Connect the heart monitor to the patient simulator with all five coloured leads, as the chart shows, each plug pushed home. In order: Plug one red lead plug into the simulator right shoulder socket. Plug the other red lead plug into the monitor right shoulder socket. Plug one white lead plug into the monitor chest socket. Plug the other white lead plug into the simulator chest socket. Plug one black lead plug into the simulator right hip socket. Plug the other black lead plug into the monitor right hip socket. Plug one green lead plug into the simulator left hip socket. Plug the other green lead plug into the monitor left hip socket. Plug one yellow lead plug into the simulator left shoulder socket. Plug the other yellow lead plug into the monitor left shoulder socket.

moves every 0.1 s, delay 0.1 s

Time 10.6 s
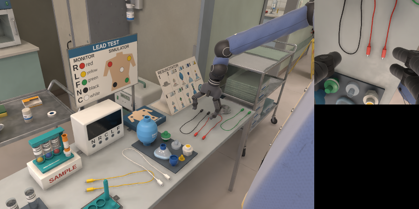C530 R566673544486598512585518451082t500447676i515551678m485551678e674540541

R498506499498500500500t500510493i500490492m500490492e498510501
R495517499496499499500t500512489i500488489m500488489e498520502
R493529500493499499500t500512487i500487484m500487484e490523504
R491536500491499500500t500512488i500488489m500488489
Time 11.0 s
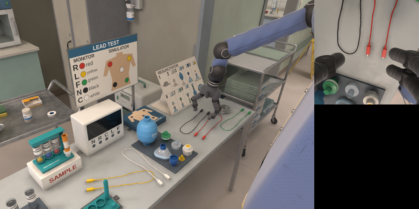C530 R565677544487599509586516451063t500456670i515542671m485542671e673543542

R489538500488499500500i500489494m500489494
R491541498486499499500t500505496i500490498m500490498
R492536499487499500500t500503499i500494499m500494499
R496532500490499500500t500503500i500495499m500495499
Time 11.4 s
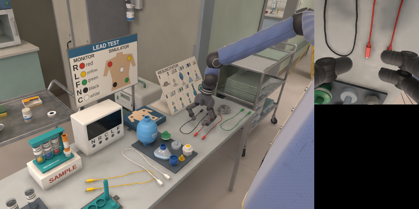C530 R561694544488599491586506450037t500468658i515528660m485528660e664552544

R499520500494500500500t500506501i500497500m500497500
R500507499t500503500i500499500m500499500
R500499498500500501500t500506498i500497499m500497499
Rt500503500i500499500m500499500
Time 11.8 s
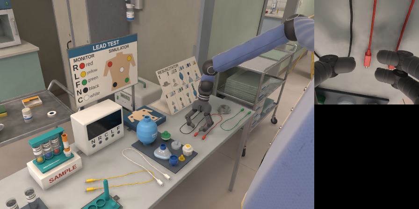C530 R560704544489598481587500450028t500473659i515524660m485524660e659558545

Rt500503499i500496499m500496499
R499500498t500502501i500498501m500498501
R499501497t500503499i500497499m500497499
R499502496t500499501i500500501m500500501
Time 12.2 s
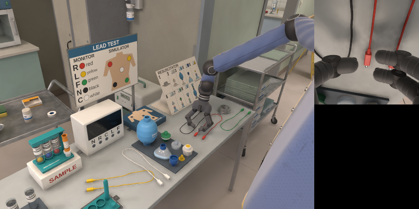C530 R560704543488597481587501450021t500477658i515520660m485520660e659559545

R499502495t500501500i500498500m500498500e494499501
R499502495t500500501i500501501m500501501e495502501
R499502496500499500500e497503500
R500503496
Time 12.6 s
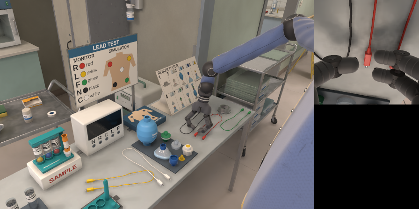C530 R559705542488598481587501450019t500478658i515519660m485519660e658558545

R499503497
R499504498
R500504499
R500504499
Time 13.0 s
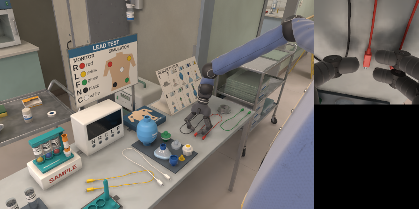C530 R559708541488597481587501451020t500478659i515521660m485521660e657560545

R500503499
R500503499
R501503499
R501504498
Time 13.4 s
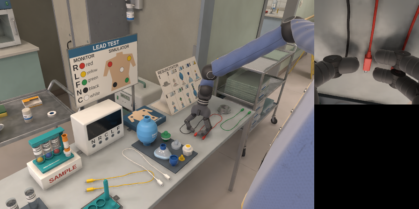C530 R559710541488597481587501451020t500478659i515521660m485521660e656561545

R500504498
R500504499
R500498499
hold
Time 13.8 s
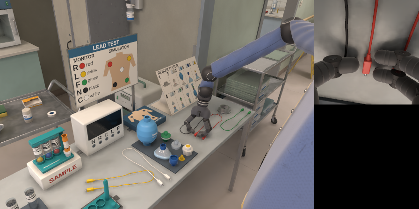C530 R559712541488598481587501451020t500478659i515520659m485521660e656562545

R500498498
hold
hold
hold
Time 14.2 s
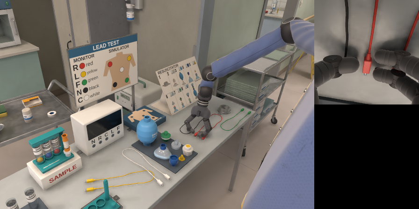C530 R559711541488597481587501451020t500478659i515520660m485521660e656562545

R500498499
R500498500500499500500
R501498501
R501499501500499500500
hold
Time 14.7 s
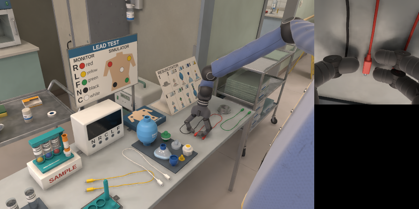C530 R559711542488597481588501452020t500478659i515521660m485521660e656561545

hold
Rt500505500i500496500m500496500
Ri500495500m500495500
Rt500505500i500495500m500495500
Rt500504500i500495500m500495500
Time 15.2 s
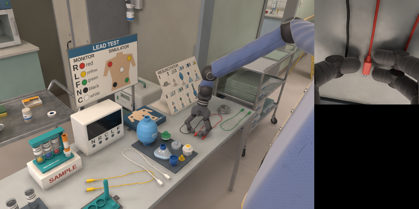C530 R559711542488597481588501452013t500482659i515517660m485517660e656561545

Rt500503500i500495500m500495500
Rt500503500i500495500m500495500
Rt500499500i500495500m500498500
Rt500503498i500497499m500497498
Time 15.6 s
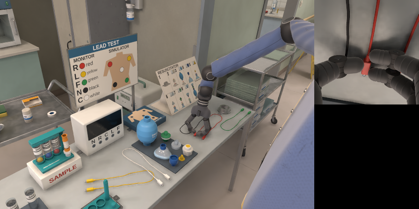C530 R559711542488597481588501452006t500484659i515513660m485513661e656561545

Rm500496498
Rt500504498
Rm500497499
Rt500504498
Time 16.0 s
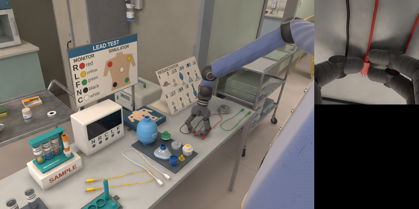C530 R559711542488597481588501452005t500484659i515511660m485512660e656561545

Ri500497498m500496498
hold
Rt500505497
hold
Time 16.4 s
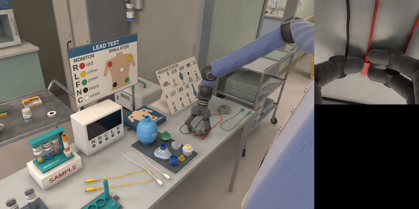C530 R559711542488597481588501452004t500485659i515511660m485512660e656561545

Rt500506497i500496498m500495497
hold
Rt500507496i500495498m500494497
R500498498
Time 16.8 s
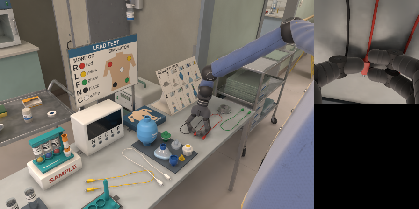C530 R559711542488597481588501452004t500485659i515511660m485512660e656561545

hold
R500498498t500509495i500494497m500492496
hold
hold
R499483499500502500500t500510494i500493496m500491495
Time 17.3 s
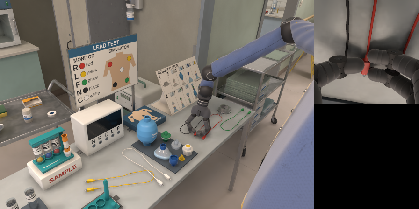C530 R559711542488597481588501452004t500485658i515510660m485512660e656561545

R496468500500506501500
R486464502500519502500
R477469504500533502500t500511494i500492496m500490495e513497498
R473475505498540503500e509501499
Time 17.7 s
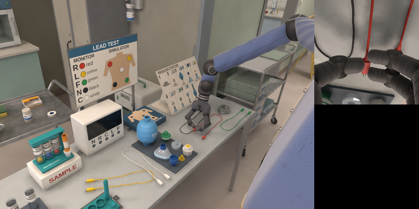C530 R556701543484597483581502441003t500485658i515510660m485512660e661558545

R470478505497541505500t500512493i500491495m500489494
R470480506495541506500
R471480506494541507500t500513492i500490494m500488493
R471480506492541508500e509508498
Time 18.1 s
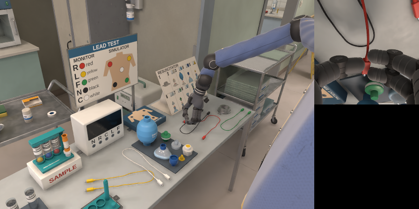C530 R544692546471595492532502405003t500486659i515510660m485512661e665560544

R471481505491540509500e507509498
R470481505490539511500t500514491i500489493m500486492e507510498
R471484505488539512500e504513498
R471486505486538512500t500515490i500488493e505515498
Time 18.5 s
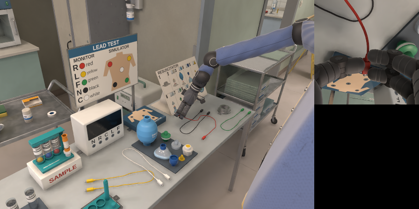C530 R530684550457590502473489404003t500486659i515510660m485512661e668563543

R471486506485537513500e503516498
R471488506484536514500e502517498
R471490505483535516500t500517489i500487492m500484491e501518498
R471492505482535517500
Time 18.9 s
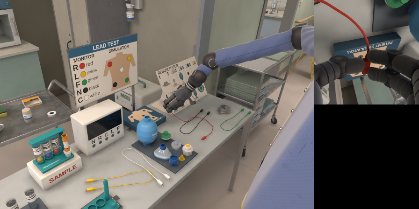C530 R517678553445583511431462438003t500486659i515510660m485513661e668569543

R471494505480534517500
R470495506479532518500
R470497506478530519500
R471499505477529520500e494528495
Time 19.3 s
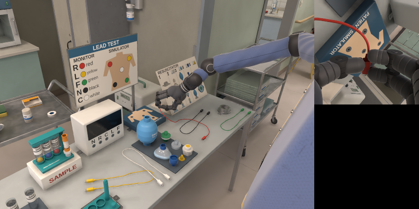C530 R504675557433572519426433492003t500486659i515510660m485513661e666578542

R471500505477529521500e492530494
R470501505476527521500e491533493
R471504505474525522500e490536492
R471504505473524523500e488538490
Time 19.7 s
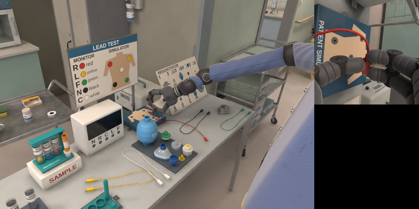C530 R491675560424559527456422545003t500486659i515510660m485513661e662590540

R471504506473522523500e487540488
R470503505472520524500e485542486
R471505505472519525500e483544484
R471511506471518525500e479547481
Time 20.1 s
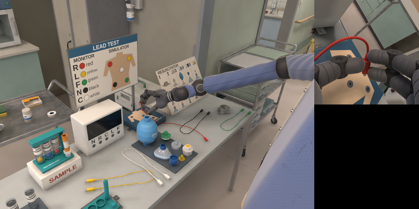C530 R478677564416544532501443582003t500486659i515510660m485513661e656605535

R471517507472516524500e476549478
R476521506477512521500e477546477
R483521504483508516500e480537479
R492513501491505509500e488522487
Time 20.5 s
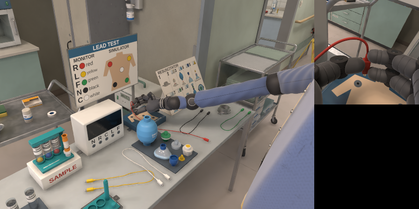C530 R466683568412529537534486593003t500486659i515510660m485513661e647624527

R497504498
hold
hold
R500499499
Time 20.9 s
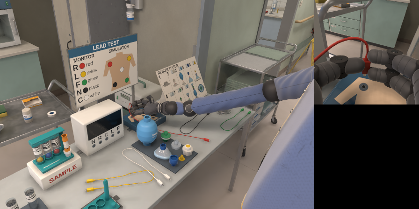C530 R464687568411525539539496592003t500486659i515510660m485513661e644629524

hold
R500500499
R500502498
R500503498
R500503499
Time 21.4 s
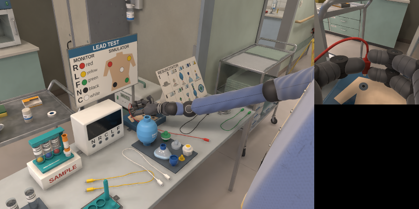C530 R464688568411525539539496592003t500486659i515510660m485513661e644630524

R500504499
R500504498
R500504498
R500503498
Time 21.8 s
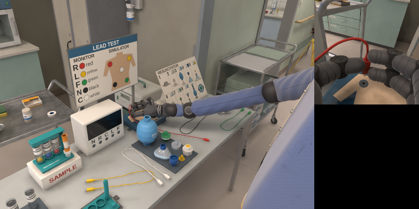C530 R464690568411525539539496592003t500486659i515510660m485513661e643631523

R500503499
R501503499
R501504499
R500504499
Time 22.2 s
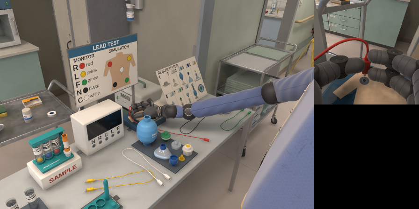C530 R464692568411525539539496592003t500486659i515510660m485513661e643632523

R500503499500500501500
R500503499
R500503499
R500503499
